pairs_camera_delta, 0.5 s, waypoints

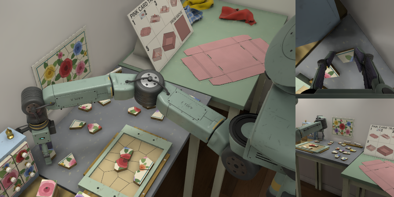R -357 191 1203, -2 74 67, -33 -63 70, 61. Base. Camera 976, -1 -74 -67

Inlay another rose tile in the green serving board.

position x=+0 y=+1 z=+1 rotation rx=+0.0 ry=+0.0 rz=+0.1 grip=-14 | base forward=+0 left=+0 turn_left=+0.0
